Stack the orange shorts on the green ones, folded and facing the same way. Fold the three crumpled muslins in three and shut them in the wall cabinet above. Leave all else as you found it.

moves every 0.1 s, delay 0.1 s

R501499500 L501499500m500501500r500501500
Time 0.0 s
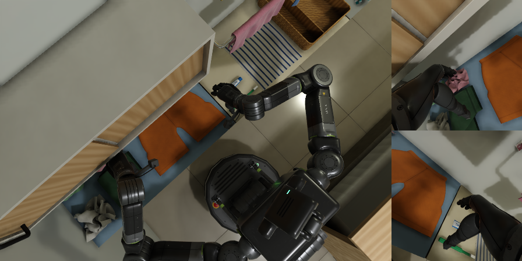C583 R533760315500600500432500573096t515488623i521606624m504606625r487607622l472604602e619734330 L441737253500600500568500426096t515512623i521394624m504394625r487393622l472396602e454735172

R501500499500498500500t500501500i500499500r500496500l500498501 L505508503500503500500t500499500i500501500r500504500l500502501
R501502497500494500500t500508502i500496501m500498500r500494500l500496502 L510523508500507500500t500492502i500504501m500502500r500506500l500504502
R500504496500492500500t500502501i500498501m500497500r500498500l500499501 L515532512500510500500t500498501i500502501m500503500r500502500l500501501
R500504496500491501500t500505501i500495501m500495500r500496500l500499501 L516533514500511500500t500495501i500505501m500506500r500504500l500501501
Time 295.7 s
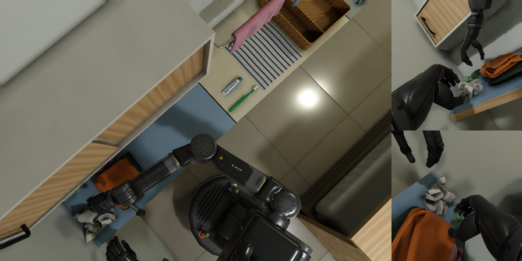C583 R412761216465592520427487432044t514517625i521576626m504577626r487577622l472579609e511726265 L426769172446564554548576457034t514478624i521429625m504429626r487428621l472426609e518798100

hold
hold
R518493510498505501500 L496490509505498499500t501501500i500499500m500499500r501499500l500499500e490504510
R536487520496510501500r500499500l500499500 L491481517509496497500e482507520
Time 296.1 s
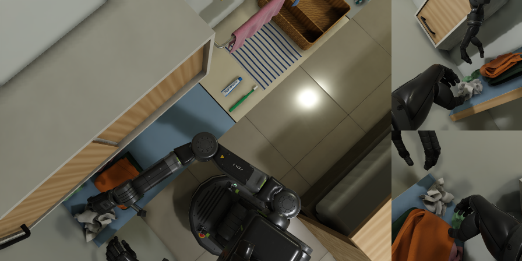C583 R413760216465592519427487433044t514517625i521576626m504577626r487577622l472579609e511725266 L426770172446564554549576457034t514478624i521429625m504429626r487428621l472426609e518798100

R543485527495512501500 L489476520511494496500r500499500e478507525
R542486525495512501500t501501500m500499500 L489475519512494497500t500501500i500499500m500499500r500499500l500499500e479506524
R540489524496512501500 L489476516512494497500e479505524
R538489524496512501500i500499500 L489476515512495496500t500502500i500499500m500499500r500499500l500499500e480503525
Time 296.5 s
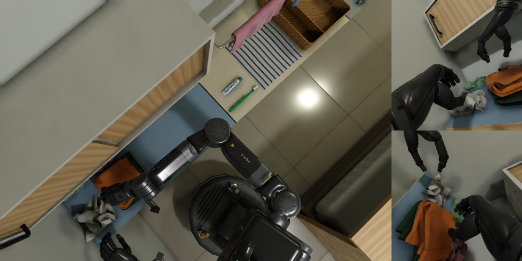C583 R428755225467592519418481446044t515517625i521576626m504576626r487577622l472579609e524724279 L421761180445558560555579473036t515479624i521427625m504427626r488427621l472425609e510801109

R537489524496512501500 L490475514512495496500t500501500e480501524
R536491524496512501500 L491475513511494497500t500501500i500499500m500499500r500499500l500499500e481500524
R535494525496512501500 L492475511511494497500e483499526
R533495526496512500500 L493474510512495497500t500501500i500499500r500499500l500499500e485498528
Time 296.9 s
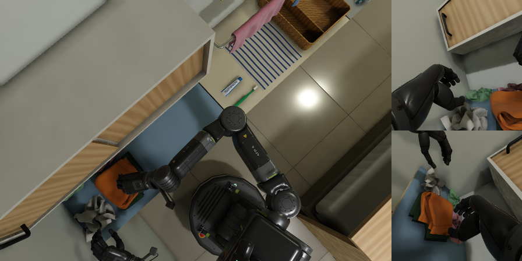C583 R444751236468593519410476463043t515518625i521576626m504576626r487577622l472579609e538724289 L416751186443551565561579491039t515480624i521426625m504426626r488426621l472424609e501802120

R530497526496511500500 L493473508513494496500e487497530
R528498525496510500500 L494473506513493496500t500501500m500499500l500499500e488496531
R528499525497509499500 L495473505514493496500e489495531
R528500526497508499500 L495473503514493495500t500501500r500499500e489494531
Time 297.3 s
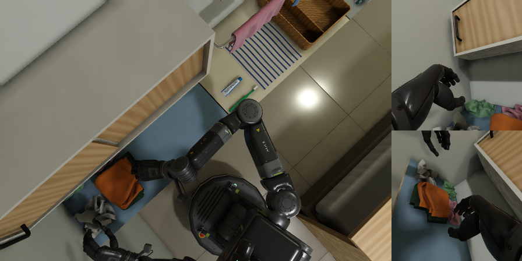C583 R457750247470594518406473480043t515518625i521575626m504576626r487577622l472579609e552725296 L412739190440542568565575511040t515481624i521425625m504426626r488425621l472423609e495801132

R527501525496507500500 L495472502514493495500e486492527
R526501525496508500500 L495471501514493496500t500501500i500499500l500499500e483491523
R525501524497508499500 L495472501515493496500e480490520
R524501524497508499500 L495471500515493495500m500499499e477487519
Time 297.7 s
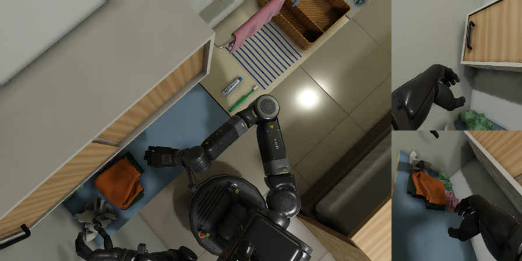C583 R468750258472595516404473492043t515518625i521575626m504576626r487577622l472579609e567726299 L410728192436532570568566533041t515481624i521425625m504425626r488424621l472423609e489798144

R523501523496508500500 L494470500514493495500e475484519
R522501523496508500500 L494469500514493496500t500501500i500499500r500499500e473482518
R521501522497508499500 L493469500514493496500e471480517
R519501521497508499500 L492468500515493495500e469476516
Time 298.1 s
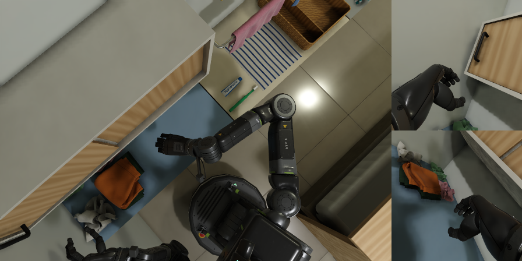C583 R478751268474595514404473505043t515518625i521575626m504576626r487577622l472579609e581726300 L407715192430521569568551553043t515482624i521424625m503424625r488424621l472422609e479791152

R518501519497507500500 L492466501515493495500e468472516
R517501518497506500500 L491466502514493496500e468469515
R516502517497506500500 L489464503514493496500e468465514
R514502516497505501500 L487464503514494495500e469461512
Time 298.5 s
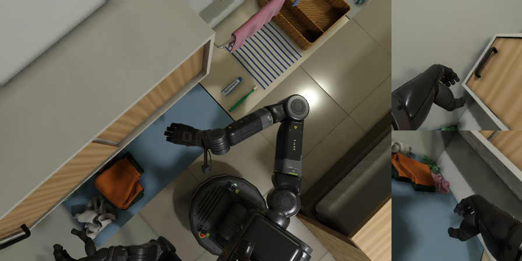C583 R486752277476596512405474517043t515518625i521575626m504576626r487577622l472579609e593725299 L403701193425512565564534569044t515482624i521424625m503424625r488423621l472422609e465780159

R514502516497504501500 L486462503515494495500e469457511
R513502515497504500500 L485461504515493495500e471454510
R511502514497505500500 L484459505515493496500e471450506
R510502512497505501500 L484461504513494496500e474450502
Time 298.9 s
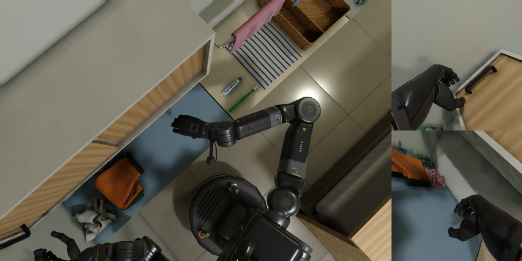C583 R492754284476597509407474524043t515518625i521575626m504576626r487577622l472579609e602725297 L397685195419504559559513580044t515482624i521424625m503424625r488423621l472422609e452762164

R506501507 L490476501508496497500e485468500
R502499502
L500499498l500499500
hold
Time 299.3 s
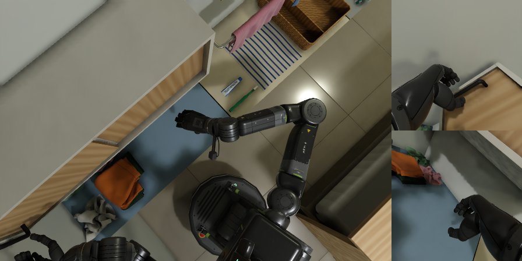C583 R495755288475597508408474529043t515518625i521575626m504576626r487577622l472579609e606724296 L392674197416500554554500584044t515482624i521424625m503424625r488423621l472422609e445748164

hold
hold
L500499498
R500499497 L500500497
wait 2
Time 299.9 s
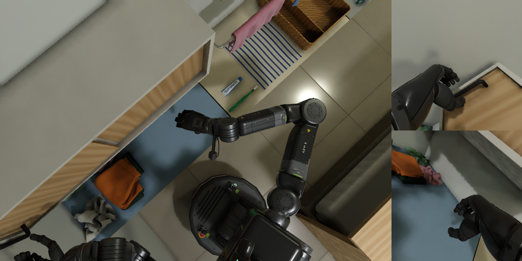C583 R495755288475597508408474529043t515518625i521575626m504576626r487577622l472579609e605724296 L392674196416500554554500584044t515482624i521424625m503424625r488423621l472421609e445748164

R500498499 L500499498
hold
L497498500t500497500i500502500r500501500l500501500e497497497
L491495503t501493499i500504499m501501500e492491492
L487494505t500499500i500501500m501500500l500502500e492489492
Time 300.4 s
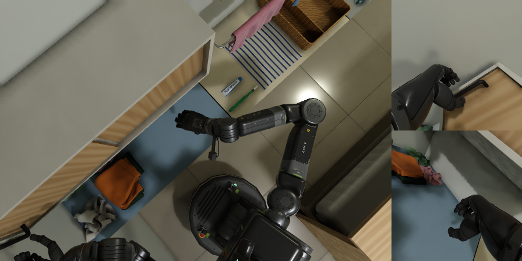C583 R495755288475597508408474529043t515518625i521575626m504576626r487577622l472579609e605724296 L392674196416500554554500584044t515482624i521424625m503424625r488423621l472421609e445748163

L486495506t500496500i500502500m500502500r500501500e494490494
L486497507t500500501i500502501m500504501r500504500l500504500e495492495
L486498507t500495499i500503500m500501500e495492495
L489499505t500501500m500501500r500501500e496494495
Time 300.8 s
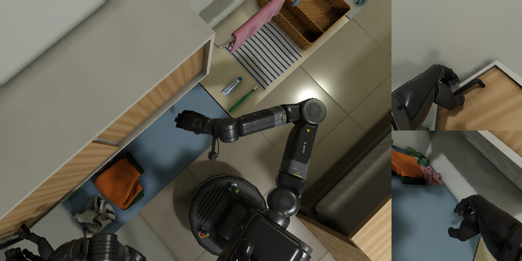C583 R494755288475597508408474529043t515518625i521575626m504576626r487577622l472579609e605724296 L386673200416500554554500584036t515477624i521427625m504426625r488426621l472424609e442743160

Lt500501500m500502500r500501500e498497497
L500499499m500502500
hold
hold
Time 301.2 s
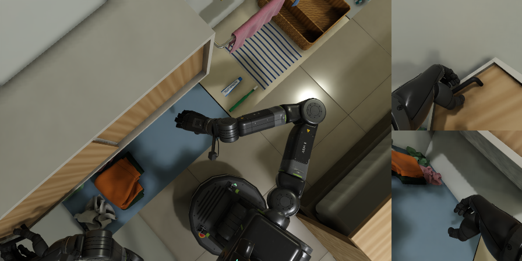C583 R494755288475597508408474529043t515518625i521575626m504576626r487577622l472579609e605724296 L383673202416500554554500584034t515478624i521429625m504428625r488428621l472426609e441742159

Lt500499500r500503500l501503500
Lt500494499i500503500m500501500
Lt500499500i500501500m500502500r500501500l500502500
Lt500496500i500502500m500501500
Lt501490498i500505499m500503499
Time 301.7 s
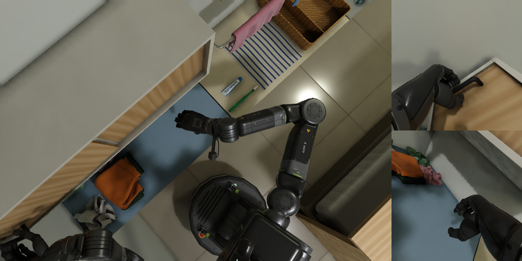C583 R494755288475597508408474529043t515518625i521575626m504576626r487577622l472579609e605724296 L383673202416500554554500584030t515475624i521431625m504430625r488430621l472429609e441742159

Lt500499500i500501500m500501500
Lt500496499i500503500m500503500r500503500l500502500
Lt499504502i500500501
Lt500497500i500502500m500501500
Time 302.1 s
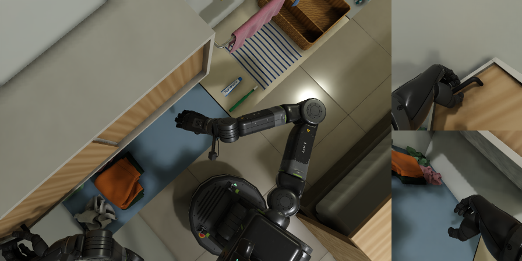C583 R494755288475597508408474529043t515518625i521575626m504576626r487577622l472579609e605724296 L383673202416500554554500584022t516470623i521434625m504432625r488432621l472430609e441742159

Lt500503501i500499500m500501500
Lt499500500i500501500m500499500r500503500l500503500
Lt500495499i500504499m500501500
Lt500499500i500502500m500503500
Lt501495499i500502500m500501500
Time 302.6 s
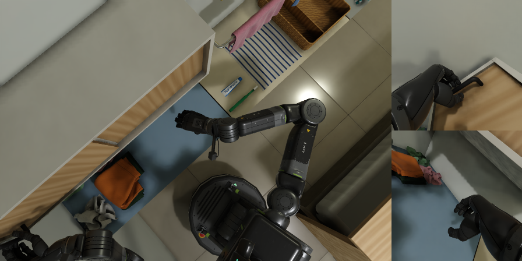C583 R494755288475597508408474529043t515518625i521575626m504576626r487577622l472579609e605724296 L383673202416500554554500584020t515470624i521436625m504433625r488435621l472433609e441742159

Lt500502501i500500501m500501501
Lt500499500i500501500m499500500
Lt500493498i500504499m500503499r500503500l500503500
Lt500499500i500502500m500504500
Lt500496499i500503499m500501500r500505500l500504500
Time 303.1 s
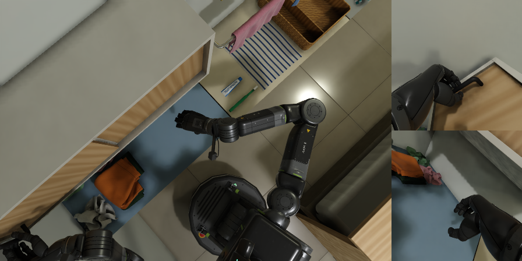C583 R494755288475597508408474529043t515518625i521575626m504576626r487577622l472579609e605724296 L383673202416500554554500584016t515468624i521437625m504435625r488436621l472434609e441742159

Lt501491497i500505498m500502499l500504500
Lt502483494i499509497m500504498r500504500l500504500
Lt502478491i499510497m500506498
Lt502479491i499508497
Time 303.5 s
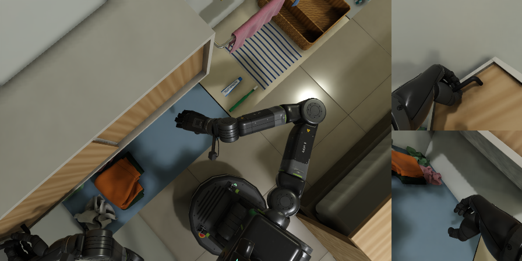C583 R495755288475597508408474529043t515518625i521575626m504576626r487577622l472579609e605724296 L383673202416500554554501584005t516462622i521445623m504439624r488442621l472440609e441742159

Lt502484493l501501500
Lt502481491i500510496m500502499r500501500l501502500
hold
Lt502479491i500511496m500503500r500502500
Lr500502500l500503499
Lt503478490i499512496r500503500
